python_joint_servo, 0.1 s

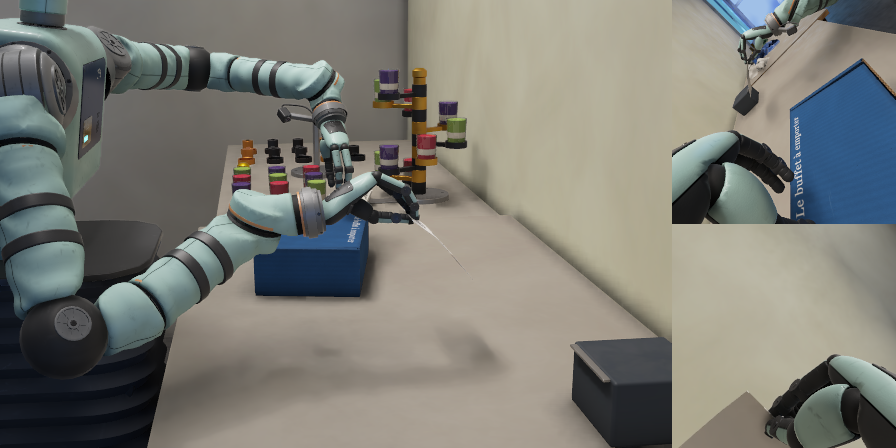R joints 16 37 -24 124 -28 -53 83, 540 -212 187, 87 -1 -50, 50 0 87, 0, tips 12 37 103, 18 43 105, 3 44 105. L joints 55 76 -50 101 132 -64 -33, 488 244 142, 2 -8 -100, -26 96 -8, 36, tips 13 -15 105, 18 -64 105, 3 -63 105. Torso joints 227. Base. Camera 344 -1325 464, 9 97 -25, 100 -9 -2
right.servo_j([0.274, 0.640, -0.416, 2.169, -0.481, -0.921, 1.447])
right.gripper.move(0.000)
right.move_thumb(0.012, 0.037, 0.103)
right.move_index(0.018, 0.043, 0.105)
right.move_middle(0.003, 0.044, 0.105)
left.servo_j([0.960, 1.330, -0.866, 1.763, 2.303, -1.121, -0.568])
left.gripper.move(0.036)
left.move_thumb(0.013, -0.015, 0.105)
left.move_index(0.018, -0.064, 0.105)
left.move_middle(0.003, -0.063, 0.105)
torso.move(0.227)
base.move(0.000, 0.000, 0.000)

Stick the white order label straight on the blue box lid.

right.servo_j([0.276, 0.540, -0.505, 2.230, -0.517, -1.024, 1.396])
right.move_thumb(0.018, 0.066, 0.086)
right.move_index(0.016, 0.021, 0.093)
right.move_middle(0.005, 0.032, 0.098)
